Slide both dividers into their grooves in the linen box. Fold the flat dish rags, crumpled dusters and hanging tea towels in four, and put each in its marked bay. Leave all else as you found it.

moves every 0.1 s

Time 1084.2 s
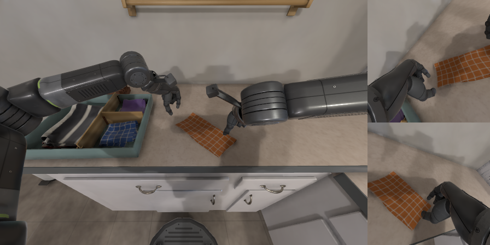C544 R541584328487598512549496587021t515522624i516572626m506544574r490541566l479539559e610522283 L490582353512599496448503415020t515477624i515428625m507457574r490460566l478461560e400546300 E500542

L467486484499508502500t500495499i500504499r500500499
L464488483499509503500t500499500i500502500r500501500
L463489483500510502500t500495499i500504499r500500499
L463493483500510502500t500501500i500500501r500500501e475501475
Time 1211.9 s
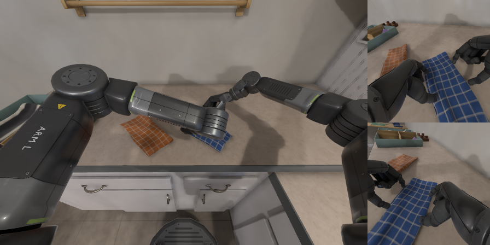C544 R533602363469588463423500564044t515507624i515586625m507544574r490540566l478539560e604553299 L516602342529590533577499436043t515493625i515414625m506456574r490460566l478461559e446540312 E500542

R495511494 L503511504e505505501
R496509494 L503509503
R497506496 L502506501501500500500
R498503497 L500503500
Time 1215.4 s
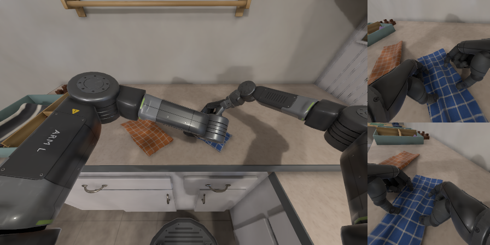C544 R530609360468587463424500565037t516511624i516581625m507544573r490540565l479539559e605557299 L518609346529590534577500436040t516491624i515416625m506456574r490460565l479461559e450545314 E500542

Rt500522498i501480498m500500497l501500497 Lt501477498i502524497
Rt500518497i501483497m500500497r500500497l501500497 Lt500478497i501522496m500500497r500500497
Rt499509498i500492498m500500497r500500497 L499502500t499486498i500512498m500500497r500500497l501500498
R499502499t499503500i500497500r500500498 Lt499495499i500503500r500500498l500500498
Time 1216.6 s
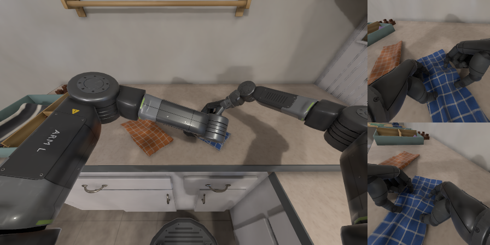C544 R530609360468587463424499565036t516512624i515582625m506544574r490540566l479539560e605557299 L518609346529590534577500436037t516489624i515418625m506456574r490460566l479461560e450545314 E500542

Rt498500500i500502500 L499503499t498499500i499498500
Rt499509500i500492500m500500499r500500499l500500499 Lt499489499i500509499m500500499r500500498l500500499
Rt500518499i501484499m501500497r500500497l500500497 Lt500480497i501517498m500500497r500500497l500500497
R499504498t500525496i502476497l501500497 Lt501475496i502523497l501500497
Ri502482497m500500497r500500497 Lt500482497i501516498m500500497r500500497
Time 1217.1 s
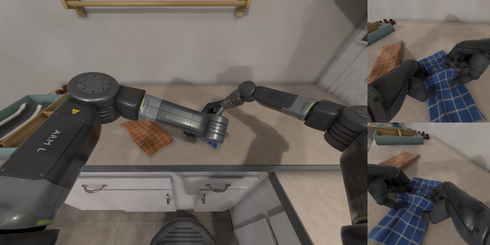C544 R530609360468587463424500565016t517525623i516569624m506544572r491540564l479539557e605557299 L518609346529590534577500436013t516473622i516432624m506456571r490460564l479461557e450545314 E500542

Rt499512498i501490498m500500497r499500497l501501498 L499502499t499492499i500507499m500500497r500500497l501499498
Rt499502500i500499500m500500497l500500498 L500502499t499499501i499500501m500500497l500500498
Rt499499501i499502501m500500497r500500497l500500498 Lt499502502i499498502m500500497r500500497l500500498
Rt499497502i499503502m500500497r500500497l500500498 Lt499503502i499497502m500500497l500500498
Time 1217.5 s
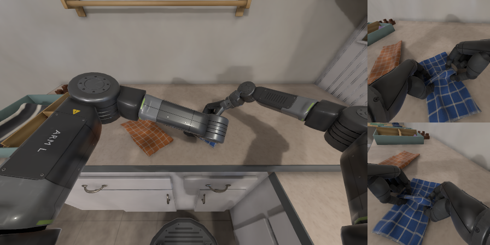C544 R530610360468587463424500565003t517535622i517561623m506544568r490540561l479540555e605557299 L518609346529590534577500436002t516465622i516439623m506456568r491460561l479460555e450545314 E500542

R499503499t499496502i499503502m500500497 Li499498501r499499498
Rm500500499r500501499l500501499 Ll500499499
Rt498496501i499504501r500501500l500501500 Lt499503501i499497501m500500501r499499500l500499500
R499504498t498492501i499507501m500499503r500500503l500500502 L499504499t499507501i499494501m500501503r500500502l500500502
Rt498488501i498511501m500498504r500500504l501498503 Lt499512502i499490502m500502505r500502503l501502503
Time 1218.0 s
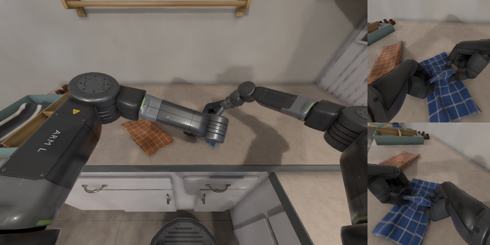C544 R530609360468587463424499565005t517533623i516562624m506544567r490541560l478541554e605557299 L519609346529590534577500436004t517466623i516438624m506457567r490459560l478459554e450545314 E500542

Rt498487502i498511502m500500507l500499505 Lt498513501i499489501m500500507r500501506l501502504
R500504499t498488502i499511502r500500502l500499504 Lt498513501i499488501
Rt498489501i499510501r500500502l500500503 Lt497511501i499488501l500500502
Rt497491501i498509501m500501502r500500502 L499503500t497510501i499490501l500500502
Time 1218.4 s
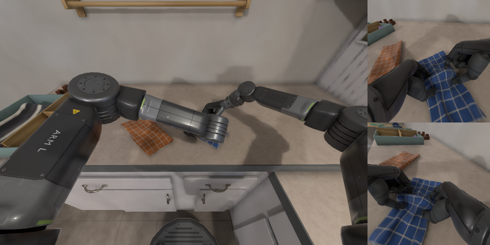C544 R530609360468587463424499565019t517523624i516571625m506543573r490541564l478539559e605557299 L519609346529589534577500436019t517477624i516430624m506457574r490460565l479461558e450545314 E500542

R500504499t496492500i498508500r500500502 Li499491501
R500504499t496493500 L499504499t497507501i499493501r500500501
L499504499t497505500i499494501
Rt498500500i500501500 Lt498497500i499502500
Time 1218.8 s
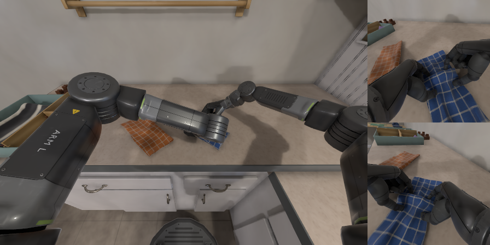C544 R530609360468587463424499565027t516518624i515576625m506544574r490541565l479539560e605557299 L519609346529589534577500436028t516483625i515424625m506457574r490460566l479461560e450545314 E500542

Rt500510499i501492499m500500499r500500499l500500499 Lt499495500i500504500
Rt500518497i502483497m500500497r500500497l501500497 Lt499495499
Rt500523495i502478495 L498504499t500487498i501512498m500500498r500499498l500499498
Rt500519495i502483496m500500497r500500497 Lt500480495i502520495m500500497r500500497l501500497
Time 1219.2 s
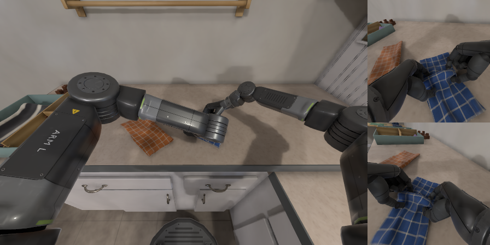C544 R530610360468587463424500565002t518535621i517559622m507544572r490540563l479539557e605557299 L518609346529590534577500436016t517475623i516430625m506457573r490460565l478461559e450545314 E500542

Rt499511497i501491498m500500497r500500497l501500497 Lt500480495i502521494m500500497
Rt499503500i500499501m500500497 Lt500485496i502514496m500500497r500500497l501499497
R499501498t498498502i499503502m500500497r500500497 Lt499496500i500503500m500500497r500500497l501499497
R499502498t498497502i499504502m500500497r500500497l500500498 L499501499t499502502i499498502m500500497
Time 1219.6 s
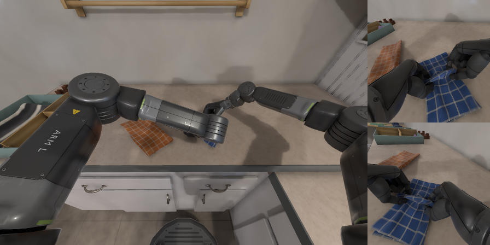C544 R530610359468587463424500565000t518538621i517557622m507544568r491540560l480539554e605557298 L518610346529590534577499436000t517462621i517443622m507456569r490460562l479460555e450545313 E500542

R498503498i499504502m500500497r499501498l500501498 L499502499t499504502i499497502m500500497r500500497l500500498
Rt498496502i499504502l500501499 Li499497502m500500497l500500498
Rt498496502i499504502m499500500r499501501l500501501 L500503499t498504502i499497502r500499498l500499499
Rm500500502r500501502l500500502 Lt498505502i499496502m500499500r500498499
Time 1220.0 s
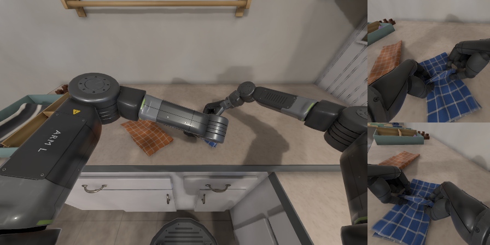C544 R530610360468587463424499565000t517537623i517558624m506544566r490541559l479540554e605557299 L519610346529590534577500436000t517463622i517443623m507456566r490460559l479460553e450545314 E500542

Rm500500503r500500503l500500502 Lm500500502r500499501l500500502
R500504499t499496501i499504501 Li499495501
Rt498493501i498506501m500499503r500500502l500500502 Lt498507502i499493502m500501503r500501504l501501503
Rt498490501i498508501m500499504r500501503 Lt498510502i499491502m500500505r500501505l500501504
Rt498490502i499509502m500499504r500501503l500500502 Lt498510502i499491502m500500505l500501504
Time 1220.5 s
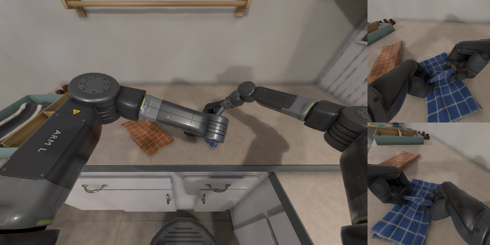C544 R530609360468587463424499565003t517534623i516560624m507543570r490541562l478540556e605557299 L519609346529590534577500436002t517465623i516440624m507457569r490460563l479460556e450545314 E500542

Rt498490502i499509502m500500502r500500502l500500502 Lt497511501i498490501m499500505l500501503
Rt498491502i499509502m500500502r500500502 Lt497510501i498491501r500500502l500500502
Rt497491501i498509501m500501502r500499501 L498504499t497509501i498491501
Rt497491501i498509501r500499501l501500501 L498504499499500500500t496508501i498491501
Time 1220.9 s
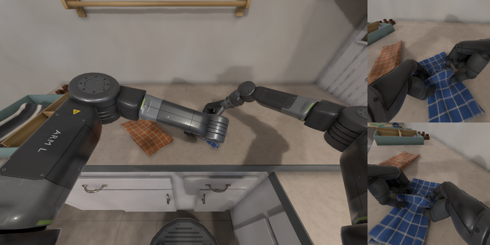C544 R530609360468587463424499565011t517529624i516565625m507543574r490541565l478540558e605557299 L519609346529589534577500436012t517473624i516435624m506457574r490460566l478461560e450545314 E500542

R500504499t496491501r500499501 Lt496507501i498492502
Li498493502
Rt498500500i499501500l500499501 Lt498498500i499501501
Rt499510498i501491498m500500498r500500499l500499500 Lt500490498i501506498m500500499r500500499l501500499
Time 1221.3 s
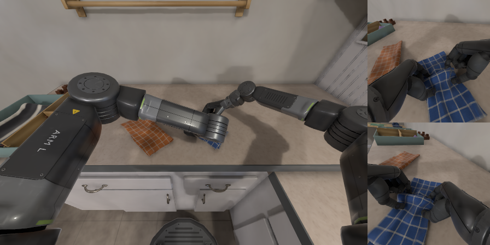C544 R530609360468587463424499565017t516525624i515569625m507544574r490540566l479539559e605557299 L519609346529589534577499436016t516476625i515433626m506457574r490460566l478461560e450545314 E500542

Rt500518495i502483495m500500497r500500497l500500498 Lt501481496i502514496m500500497r500500497l501500497
Rt501523493i503480494m500500497l501500497 L499504499t501477493i503520493
Rm500500497r500500497 Li502515495m500500497r500500497
Rt499511497i501491498m500500497r500500497l501501498 Lt500489496m501500497r500500497l501500497
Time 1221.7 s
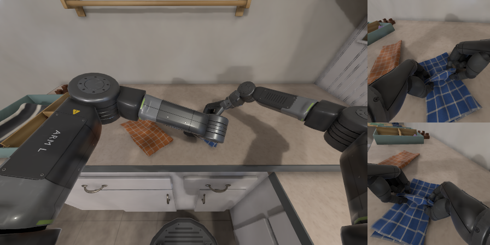C544 R530610360468587463424500565000t518539621i517555622m507544571r490540562l479539556e605557298 L519610346529590533577499436000t517460621i517444622m506457571r490460563l479461557e450545313 E500542

Rm500500497l501500498 L499502499i501510497m501500497
R499502498t499511496i501491497m500500497r500500497l500500498 Lt500490497m500500497r500500497
R499503498t500512496m500500497l500500498 Lt500489496i502511496m500500497r500500497l500500498
Rt499508498i501494498m500500497r500501497l500500498 L499503499t500490497i502510497m500500497l500500498
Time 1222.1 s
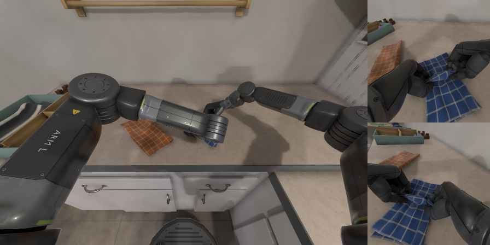C544 R530610360468587463424500565000t517539622i517555622m507544567r490540559l479540554e605557299 L519610346529590534577499436000t517460621i517444623m507457567r491460559l479461554e450545314 E500542

Rt499505499i501497499m500500497l500501498 Lt500493498i501507498m500500497r499499497l500500498
Rt498502500i500499500m500500497r500501498l500501498 Lt499497500i500504500m500500497l500499498
Rt499507498i501494498m500501498r499501499 L500504499t500490497i501510497m500499498l500499499
Rt500513495i502487495r499501499l500501499 Lt500487495i502513495r500499499
Rt500514495 Lt500485494i502514494m500499499r500498499l500499499
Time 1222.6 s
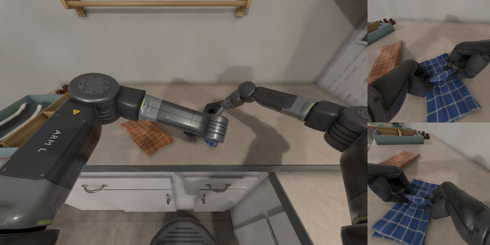C544 R530610360468587463424500565000t517540622i517555623m507545563r490542557l478541551e605557299 L519609346529590534577499436000t517460622i516445623m507456563r490458556l478459551e450545314 E500542

Ri502487495r500501499 L499504499m500499499
Rm500500499r500501499
Rt500514494i502486495 Lr500499499l500499500
Rt500515494
L499503498
Lt501485494
Rt500516494i503486494 L500504499
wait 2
Ri502485494
R499503498i501485494 L499503498
R499498498 L499499498
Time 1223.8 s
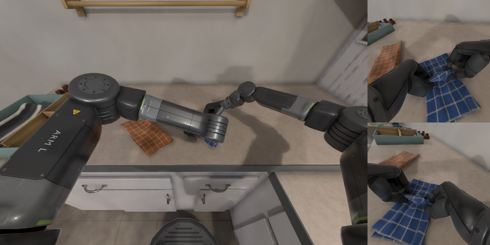C544 R530610360468587463424500565000t518540623i518555624m507545562r490543556l478541551e605557299 L519609346529590534577499436000t517460622i516445623m507455563r490457556l478458551e450545314 E500542

R499492498500499499500 L499492498
R499483499t500517493 L499483498
R499474499t500514495i502487495 L499475498t500488496i502512496
R499469499500499500500t499508498i501493498l500501499 L499470498t499494498i501506498
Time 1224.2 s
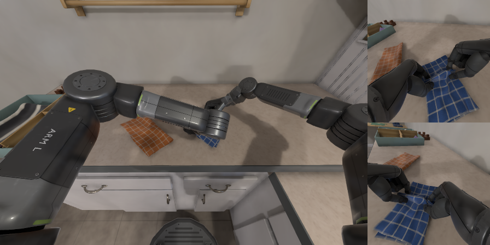C544 R530606359469587463423500564000t517540623i516555624m507545562r490543556l478541551e605555298 L518606345529590533577499436000t517460622i516445624m507455563r490457556l478458551e449542313 E500542

R499468499t499506499i501495499 L499469499500500501500t499496499i500504499e498481496
R498468499500500500500t499506498 L497468500500501501500i501505499
R498467499500502500500t499507498i501494498e500481498 L496467500500503500500
R497466497500506500500i501493498 L493466500500506500500t500495499
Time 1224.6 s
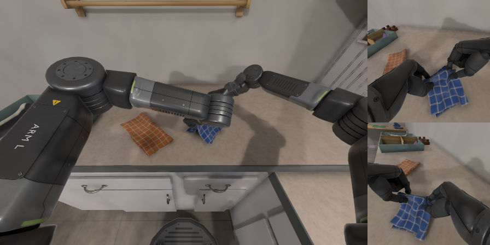C544 R530593359469587463424500565000t516540624i516556625m507545562r490543556l478542550e605549297 L518592346529590533576500435000t516461623i516444624m507455563r490457556l478458551e447536311 E500542

R495465496500509500500 L490465501500509500500
R493467494500512500500 L487467502500512500500t500494499i501506498
R492469495500513500500t500508497 L486469503501514499500
R492475495500514500500 L486475503501514500500t500494498
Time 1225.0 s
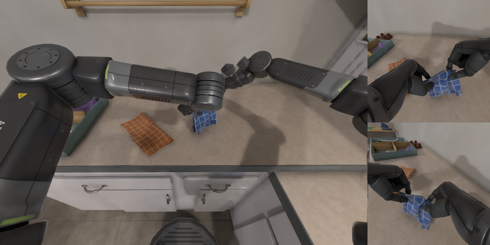C544 R528580358464587468434500575000t516540624i516555625m507545562r490543556l478542550e608542294 L514580346533590528565500424000t516460623i517444625m507455563r490457556l478458551e437530309 E500542

R492479496500513500500 L486480504500513500500t500493498i501507498e471493493
R492484497500512500500 L487484504500512500500e473495493
R492486497500512500500 L487486504500511499500e474497493
R491488497500512499500 L486487504500512500500i501508497
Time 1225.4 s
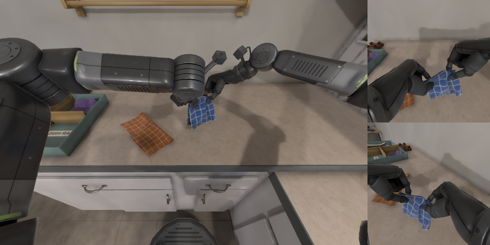C544 R525573358459587474447500585000t516540624i516555625m507545562r490543556l478542550e609535291 L510573348538590523552500415000t517460624i516444625m507455563r490457556l478458551e426528306 E500542

R490488496500512499500e498479493 L486488504500512500500
R489488497501511500500e496479494 L486488505500512500500
R489489497501512500500 L486489505500511499500
R489490497500512500500 L485491505500512499500
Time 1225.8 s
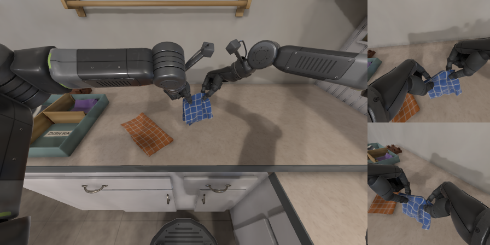C544 R521569357455588481462500592000t516540624i516555625m507545562r490543556l478542550e608528288 L505569350541590516538500407000t517460624i516444625m507455563r490457556l478458551e417529304 E500542

R489490497500512500500 L485491505500512500500
R488491497500512500500 L485492506500512500500
R487493497500512500500i501493497 L485492507501512500500
R487494497500512500500 L485494507500512499500
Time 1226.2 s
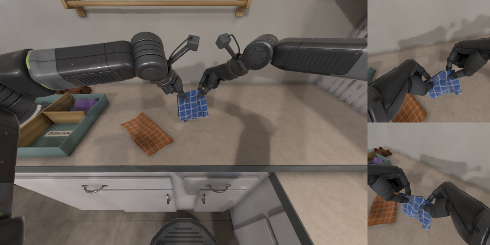C544 R517566357453587489477500597000t516540624i516555625m507545562r490543556l478542550e605520287 L500566352543590509522500403000t517460624i516444625m507455563r490457556l478458551e409531301 E500542

R487495497500512499500 L485494507500512500500
R487495497500512499500 L486496507500512500500
R487496497500511500500 L487497507501511500500
R489498498500509500500i501492498 L488498506500509499500
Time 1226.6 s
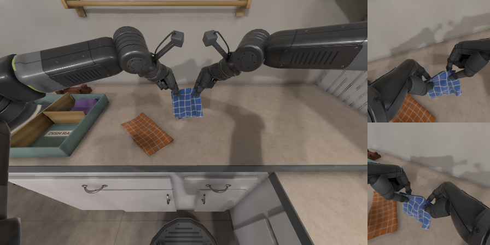C544 R512565356452588496492501600000t516540624i516556624m507545562r490543556l478542550e599512285 L494565355544590503507500400000t517460624i516444625m507455563r490457556l478458551e403535299 E500542

R492498499501507500500 L491498503500507499500
R496499499
R499499498500502500500 L499499500
hold
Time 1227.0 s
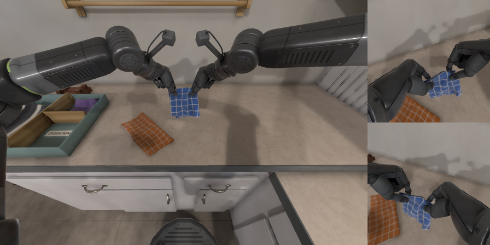C544 R510565356452588500499500600000t516540624i516555625m507545562r490543556l478542550e596509285 L492565356544590500500500400000t517460624i516444625m507455563r490457556l478458551e400537298 E500542

R501499499
hold
hold
hold
L501499498
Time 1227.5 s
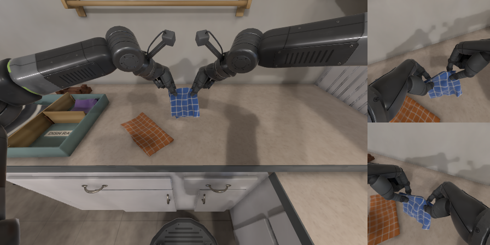C544 R510565356452588499499500600000t516540624i516555625m507545562r490543556l478542550e596509285 L492565357544590500500500400000t517460624i516444625m507455563r490457556l478458551e400537298 E500542

L501499498500500501500
L501499498
hold
hold
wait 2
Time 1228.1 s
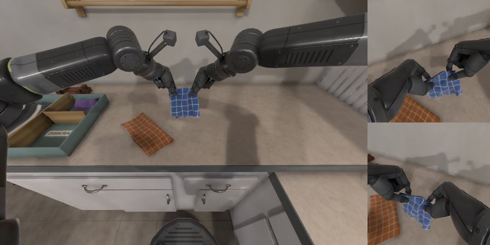C544 R510565356452588499499500600000t516540624i516555625m507545562r490543556l478542550e596509285 L492565356544590500500500400000t517460624i516444625m507455563r490457556l478458551e401536298 E500542

R498497502 L498497503
R496496507 L496496507
R494494514 L494493514e501498500
R492492518 L492492518e502499501
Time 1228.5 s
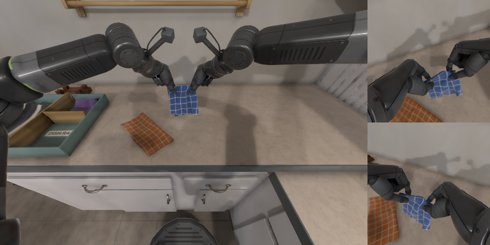C544 R508563360452588499499500600000t516540624i516555625m507545562r490543556l478542550e594509287 L491563360544590500500499400000t517460624i516444625m507455563r490457556l478458551e401536298 E500542

R490490521 L490490521e504498502
R490490521501500501500 L490491521e504501503
R491490521 L490490521501500499500e504501503
R492491520 L491491520e505499503
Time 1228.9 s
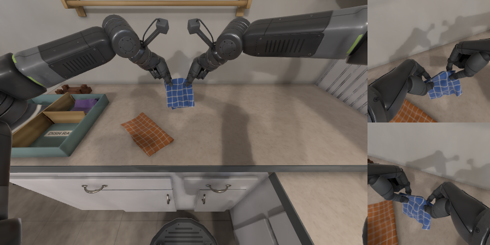C544 R505561368452588500499500600000t516540624i516555625m507545562r490543556l478542550e589511292 L487561368544590500500499400000t517460624i516444625m507455563r490457556l478458551e403536299 E500542

R493492516 L492492517
R494494511 L495494512
R498496506 L498496505
hold
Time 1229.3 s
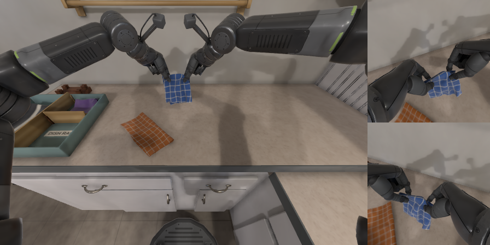C544 R503559373452587500499500600000t516540624i516555625m507545562r490543556l478542550e585513295 L485559373544590500500500400000t517460624i516444625m507455563r490457556l478458551e404536299 E500542

L500499499
R500499498
hold
hold
B500502500
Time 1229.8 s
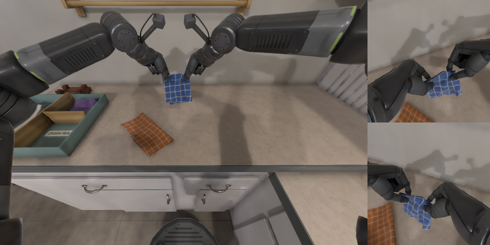C544 R503559373451587500499500600000t516540624i516555625m507545562r490543556l478542550e585513295 L485559373544590500500500400000t517460624i516444625m507455563r490457556l478458551e404536299 E500542

B500506500
B500513500
B500521500
B500528500
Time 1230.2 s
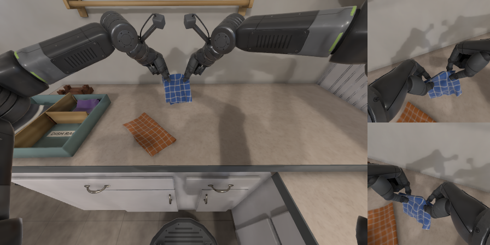C544 R502559373451587500499500600000t516540624i516555625m507545562r490543556l478542550e584513295 L484559373544590500500500400000t517460624i516444625m507455563r490457556l478458551e402536299 E500542

B501535500
B501541501
B501546501
B500551501
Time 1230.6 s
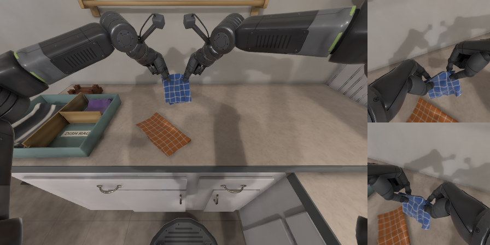C544 R502559373451587500499500600000t516540624i516555625m507545562r490543556l478542550e584513295 L485559373544590500500500400000t517460624i516444625m507455563r490457556l478458551e403536299 E500542

B500555500
B501559500
B501562501
B501565501
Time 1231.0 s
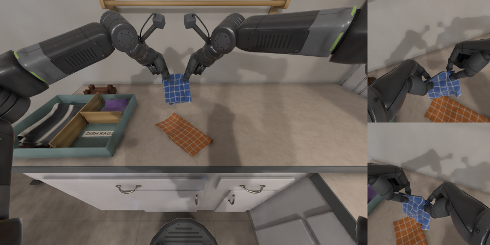C544 R503558373451587500499500600000t516540624i516555625m507545562r490543556l478542550e585513295 L485559373544590500500500400000t517460624i516444625m507455563r490457556l478458551e404536300 E500542

B501567501
B501567501
B500567501
B500566500
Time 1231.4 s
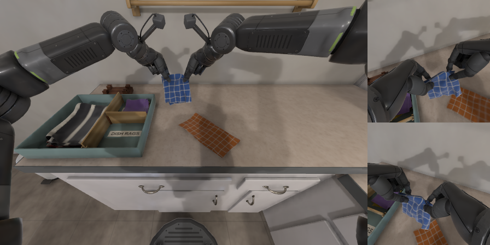C544 R503559373451587500499500600000t516540624i516555625m507545562r490543556l478542550e585513295 L485559373545590500500500400000t517460624i516444625m507455563r490457556l478458551e404536299 E500542

B501565500
B501562501
B501558501
L502499499 B500554501
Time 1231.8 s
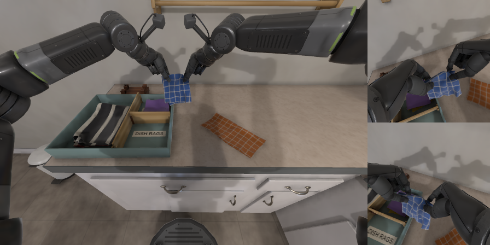C544 R503559373452588500499500600000t516540624i516555625m507545562r490543556l478542550e586513295 L485559373545589500500500400000t517460624i516444625m507455563r490457556l478458551e405536299 E500542

B500551500
B501546500
B501540500
B500533501
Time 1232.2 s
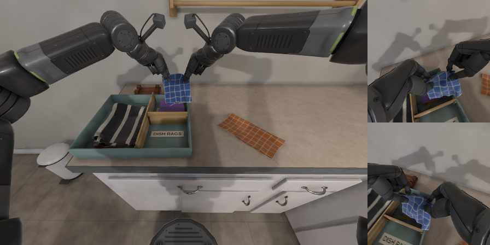C544 R503558373452587500499500600000t516540624i516555625m507545562r490543556l478542550e586513295 L485559373545589500500500400000t517460624i516444625m507455563r490457556l478458551e405536300 E500542

B500527501
B501520500
B500513500
hold
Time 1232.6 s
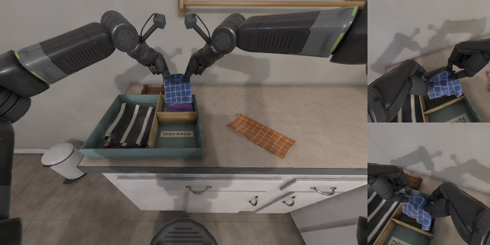C544 R503559373452588500499500600000t516540624i516555625m507545562r490543556l478542550e587513295 L485559373545589500500500400000t517460624i516444625m507455563r490457556l478458551e405536300 E500542

hold
hold
hold
hold
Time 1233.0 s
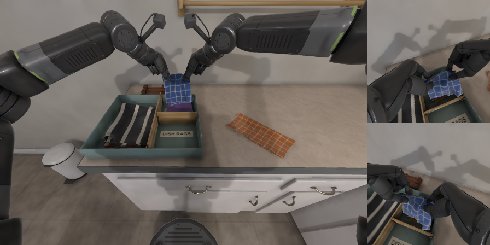C544 R503559373451587500499500600000t516540624i516555625m507545562r490543556l478542550e585513295 L485559373544590500500500400000t517460624i516444625m507455563r490457556l478458551e403536300 E500542

hold
hold
hold
hold
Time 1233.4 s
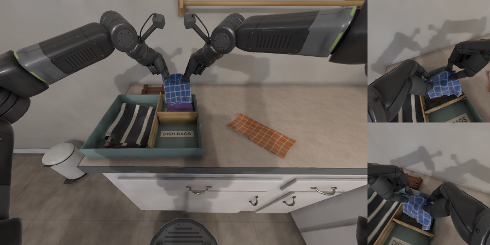C544 R503559373451587500499500600000t516540624i516555625m507545562r490543556l478542550e585513295 L485559373545590500500500400000t517460624i516444625m507455563r490457556l478458551e404536299 E500542

hold
hold
hold
R500504498 L500503498
R500509497 L500508497
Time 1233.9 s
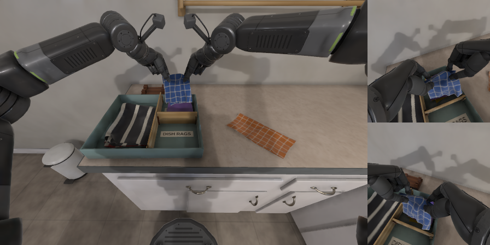C544 R503559373451587500499500600000t516540624i516555625m507545562r490543556l478542550e585513295 L485559373544590500500500400000t517460624i516444625m507455563r490457556l478458551e404536299 E500542

R501515495500501500500 L500515495500501501500
R501517493 L500518494
R500519490 L500520490
R500519487501501500500 L500519487501500500500
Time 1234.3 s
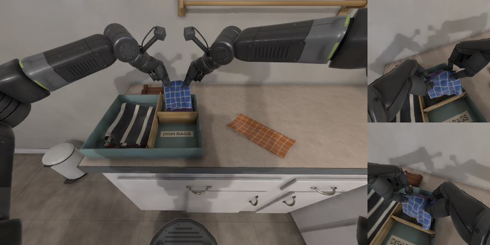C544 R503566371451587500500500600000t516540624i516555625m507545562r490543556l478542550e586513295 L485566371544590500499500400000t517460624i516444625m507455563r490457556l478458551e401539299 E500542

R500518483503501500500 L500517483503500500500
R500517480504500500500e508500496 L500517480504500500500
R501517478504500500500e510503497 L500517478505500500500
R501516477504500500500e512507499 L501516477505500500500
